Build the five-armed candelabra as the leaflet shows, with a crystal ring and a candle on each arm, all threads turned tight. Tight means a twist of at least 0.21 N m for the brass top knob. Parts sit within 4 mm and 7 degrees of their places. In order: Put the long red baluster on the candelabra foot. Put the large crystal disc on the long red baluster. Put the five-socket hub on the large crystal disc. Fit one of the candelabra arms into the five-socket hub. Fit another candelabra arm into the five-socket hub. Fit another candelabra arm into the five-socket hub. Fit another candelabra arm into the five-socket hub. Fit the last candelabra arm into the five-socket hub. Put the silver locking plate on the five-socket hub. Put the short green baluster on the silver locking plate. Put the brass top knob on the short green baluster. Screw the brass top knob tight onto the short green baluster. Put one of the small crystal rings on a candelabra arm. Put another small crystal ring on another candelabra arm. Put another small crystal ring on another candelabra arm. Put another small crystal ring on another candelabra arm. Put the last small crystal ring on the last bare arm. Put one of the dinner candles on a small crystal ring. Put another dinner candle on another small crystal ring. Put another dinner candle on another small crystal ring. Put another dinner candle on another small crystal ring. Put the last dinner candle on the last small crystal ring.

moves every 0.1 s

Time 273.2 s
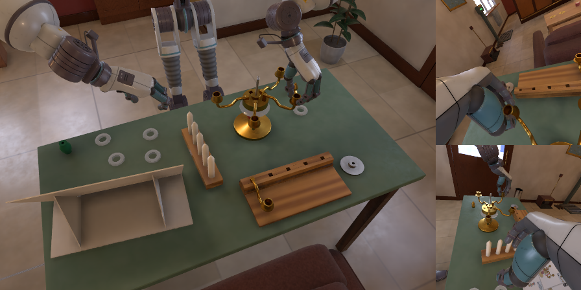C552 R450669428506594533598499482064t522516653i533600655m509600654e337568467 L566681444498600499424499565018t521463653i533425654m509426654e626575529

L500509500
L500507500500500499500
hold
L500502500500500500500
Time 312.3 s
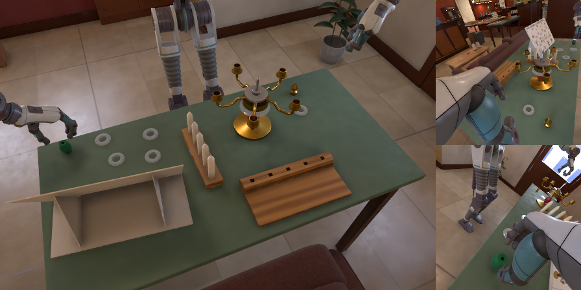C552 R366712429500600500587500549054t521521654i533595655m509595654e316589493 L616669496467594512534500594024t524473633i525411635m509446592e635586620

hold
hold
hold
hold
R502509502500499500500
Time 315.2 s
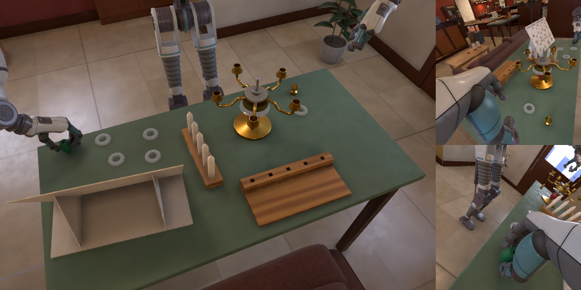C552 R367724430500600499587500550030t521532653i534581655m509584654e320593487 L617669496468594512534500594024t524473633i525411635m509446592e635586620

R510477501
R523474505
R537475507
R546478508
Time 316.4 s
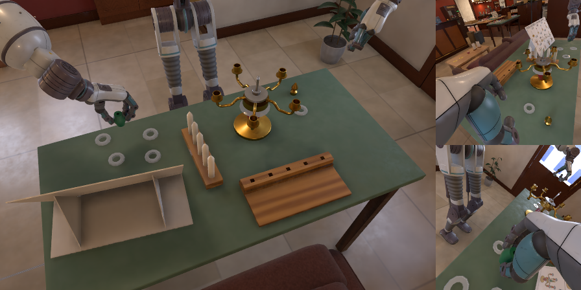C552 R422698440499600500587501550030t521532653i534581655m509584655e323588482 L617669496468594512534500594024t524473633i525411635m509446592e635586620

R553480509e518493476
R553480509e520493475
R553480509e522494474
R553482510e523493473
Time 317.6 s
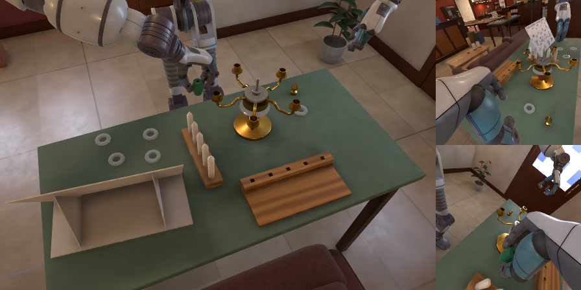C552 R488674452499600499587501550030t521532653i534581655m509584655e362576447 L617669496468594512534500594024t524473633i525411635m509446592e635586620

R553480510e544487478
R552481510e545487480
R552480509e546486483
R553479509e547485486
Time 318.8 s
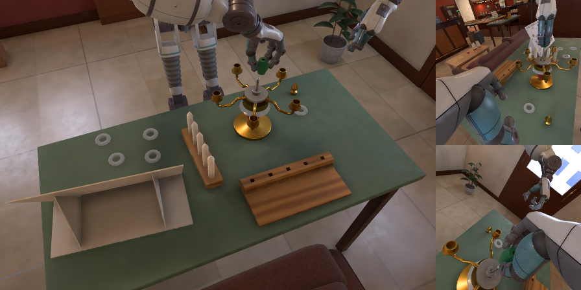C552 R536662462499600500587501550030t522531653i534581655m509584654e412566434 L617669496467594512534500594024t524473633i525411635m509446592e636586620

hold
hold
hold
hold
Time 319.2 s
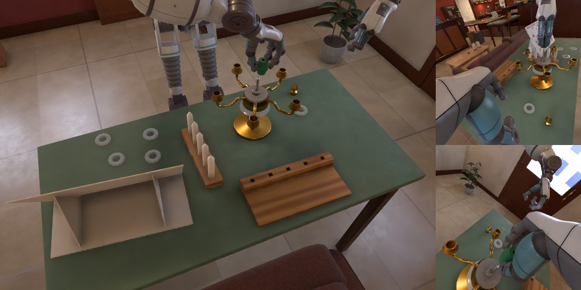C552 R536662462499600499587501550030t522531653i534581655m509583654e412566434 L617669496468594512534500594024t524473633i525411635m509446592e635586620

R496502498499500498500
R492505496
R492508496500500498500
R496509498500500499500
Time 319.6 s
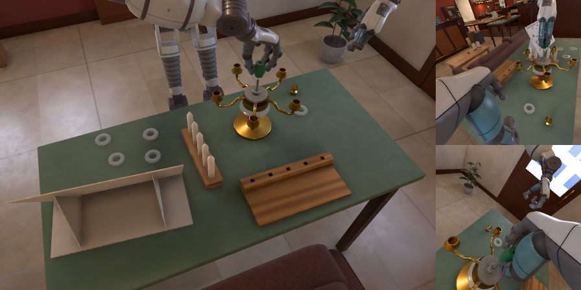C552 R534665460502600499587499550030t522531653i534581655m509583654e408567434 L617669496468594512534500594024t524473633i525411635m509446592e635586620

R499510499
R501511500
R501517500
R500523500
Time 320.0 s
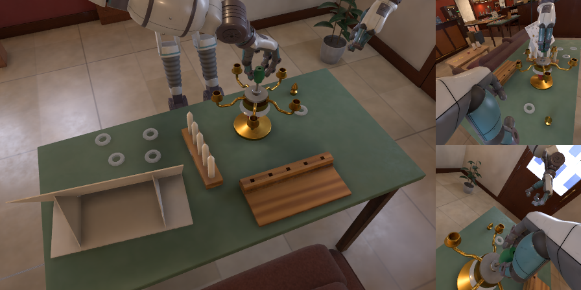C552 R534671460502600499587499550030t522531653i534581655m509583654e409570433 L617669496468594512534500594024t524473633i525411635m509446592e635586620

R500525500
R500523500
R500517500
R500512500
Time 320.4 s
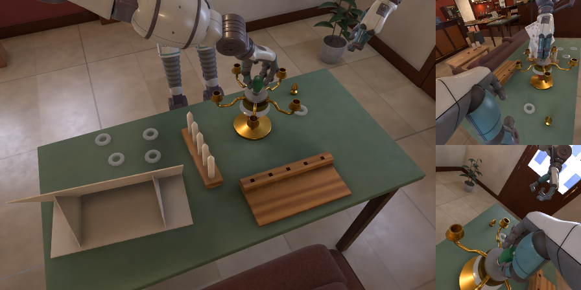C552 R534680460502600499587499550030t522531653i534581655m509583654e411576433 L617669496468594512534500594024t524473633i525411635m509446592e635586620

R500506500
hold
hold
hold
Lt500502505i500496507m500500506
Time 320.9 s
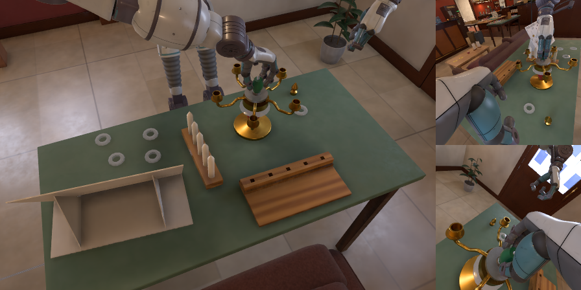C552 R534680460502600499587499550030t522531653i534581655m509583654e411576433 L617669496468594512534500594025t524473633i525410635m509446593e635586620

Lt500513515i501483517m499498525
Lt502526519i505469518m498473550
Lt501532513i508468509m499433552
Lt499526504i507484502m501437532
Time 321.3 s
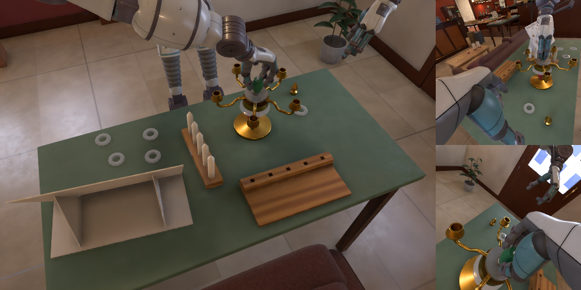C552 R534680460502600499587499550030t522531653i534581655m509583654e411576432 L617669496468594512534500594096t525504653i531374654m507400653e635586620

Lt496513499i504496500m503455508
Lt497506499i502497500m502481500
hold
hold
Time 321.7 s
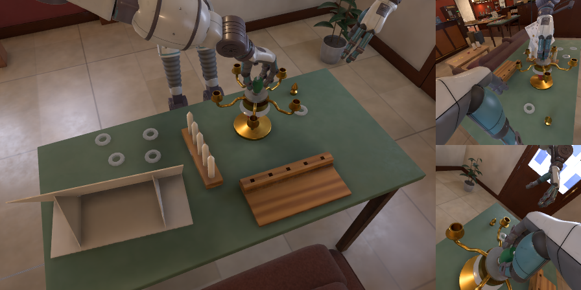C552 R534680460502600499587499550030t522531653i534581655m509583654e411576432 L617669496468594512534500594119t522514652i534371654m509370655e635586620

Rt501516497i499491498m500492497 L494507501499502499500t500497501i500501501m500502500
Rt500505499i500497499m500497499 L487515503498505497500t500493502i500504501m500506500
Rt500499500i500501500m500501500 L479524505497507495500t500491501i500508500m500509500
L475530505496508494500t500490500i500509500m500510500
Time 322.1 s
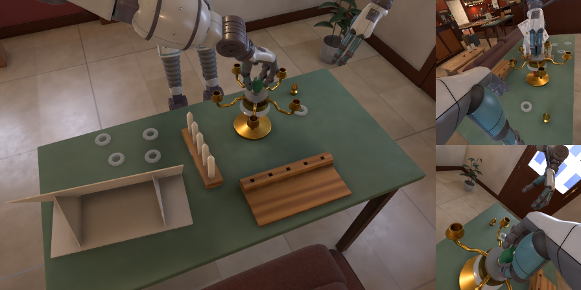C552 R534680460502600499587499550033t522530653i534582655m509585655e412576432 L611676498473596511541501591106t522505654i533379655m509378655e636586620

Ri500501500m500501500 L469536506495510493500t500490500i500510500m500510500
R500499500t500499500i500501500m500501500 L467539507495511492500t499490500i500509500m500511500
R500491500t500497500i500503500m500503500 L465541508495511492500t499490500i500510500m500511500
R500481500t500494500i499509500m500507500 L465541508494511492500t500489500i500510500m500511500
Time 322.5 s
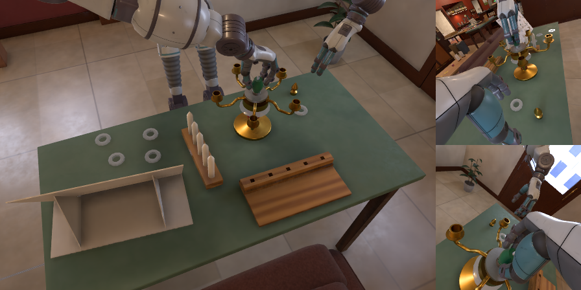C552 R534678460502600499587499550038t522527653i534584655m509587655e411576433 L598693500486599508555501583080t521492653i533391655m509392655e637588616

R499473500t500492500i500511500m500509500 L465540509494512493500t500490500i500511500m500511500e504504482
R498470500m500506500 L466538509494511493500t500491500i500511500m500511500
R492467498501502501500t500497500 L471533507495510493500t500491500i500511500m500511500
R484466494502504501500 L475530507497508495500t500491500i500510500m500505500
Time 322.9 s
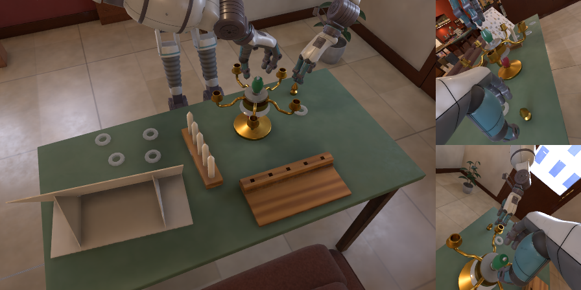C552 R531665460501600499588499548053t522521653i534594655m509595655e407569434 L585708503497600502568501574054t521480654i533405655m509406655e638590608

R471472488504507501500 L482521504497506496500t500492500i500505500m500505500
R459481484505509502500 L487514503498504497500t500498500i500504500m500504500
R452490481506511502500 L492507502t500497500
R450497481507512502500 Lt500496499i500504499m500502499
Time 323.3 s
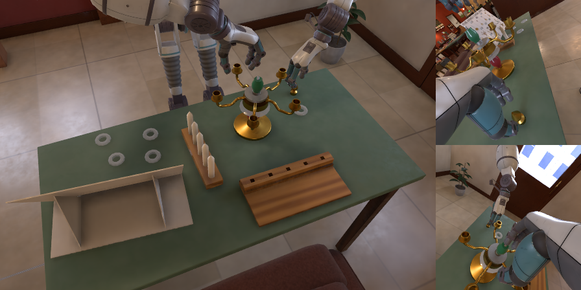C552 R515658453500600506594498535053t522521653i534594655m509595655e389565438 L580714504500600500571500570044t521475654i533411655m509410655e639592603

R450501481507512502500 Lt500499500i500501500m500501500
R450501481507511502500 Lt500499500
R450500480506511502500e453504522 Li500499500
R450501480506512502500e455503523
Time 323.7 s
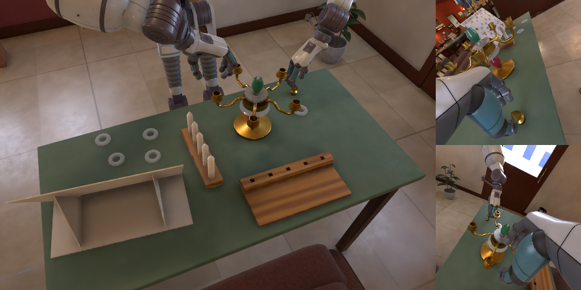C552 R494658445499599515598498519053t522521653i534594655m509595655e367568446 L581713504500600500571500570042t521473653i533411654m509411655e639592603

R450502480506512502500e458505524
R449506481507512502500e459509525
R450506480506511502500
R451510481506511501500
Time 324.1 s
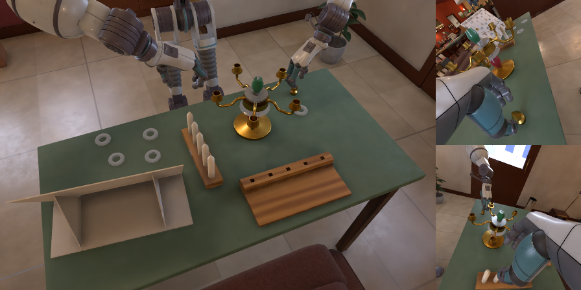C552 R473660437501597524600499502053t522521653i534594655m509595655e349571456 L580713504500600500571500570042t521473653i533411654m509411655e639592603

R452514482506511501500
R454515482506511501500
R460514485505509501500
R468513488504507500500
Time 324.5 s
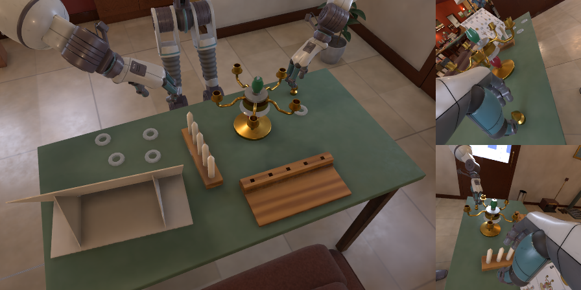C552 R456666431505595531599499487053t522521653i534594655m509595655e337577466 L580713504500600500571500570042t521473653i533411654m509411655e639592603

R477511491503505500500
R484508494502504501500
R492505497
R497502499
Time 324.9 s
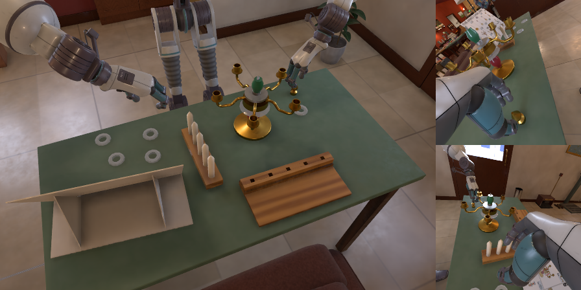C552 R450669428506594534598500482053t522521653i534594655m509595655e333579470 L580713504500600500571500571042t521473653i533411654m509411655e639592603

R500500500500500500500
hold
L500502500
L499509500
L499517499
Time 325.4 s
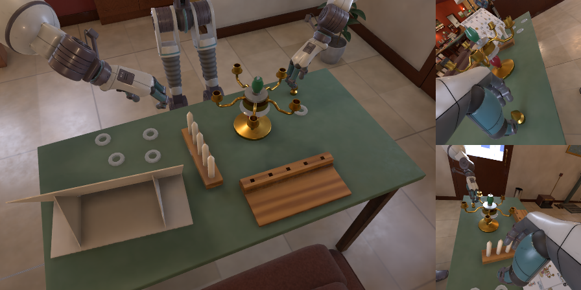C552 R450668428506594534598500482053t522521653i534594655m509595655e333579470 L580715504500600500571500571042t521473653i533411654m509411655e639593602

L499523499
L500524499
L500521499499501500500
L499517499
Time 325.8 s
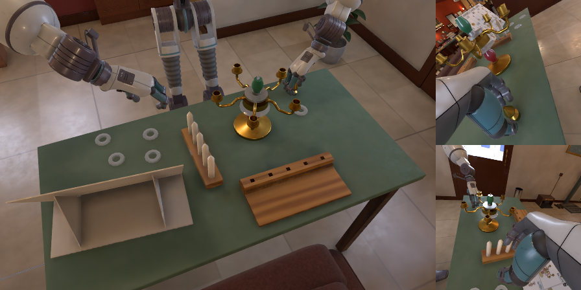C552 R450668428506594534598500482053t522521653i534594655m509595655e333579470 L580724504500600500571500570042t521473653i533411654m509411655e639596596

L500509500
hold
L500500500
hold
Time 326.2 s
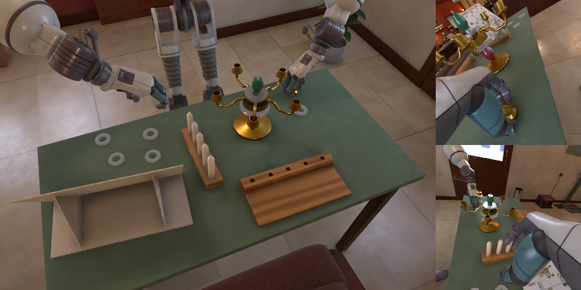C552 R450668428506594534598500482053t522521653i534594655m509595655e333579470 L580727504500600499572501570042t521473653i533411654m509411655e639597595

Lt500498500i500501500m500502500
Lt500495500i500504500m500505500
Lt500495500m500505500
Lt500495500i500504500m500505500
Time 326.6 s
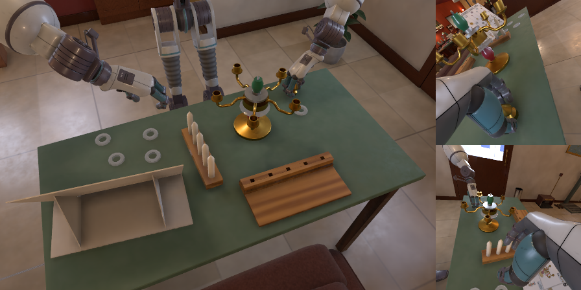C552 R450668428506594534598500482053t522521653i534594655m509595655e333579470 L580727504500600499572501570034t521469653i533414654m509415655e639597595

Lt500495500i500504500m500505500
Lt500496500i500504500m500505500
Lt500496500i500504500m500505500
Lt500501500i500504500m500505500
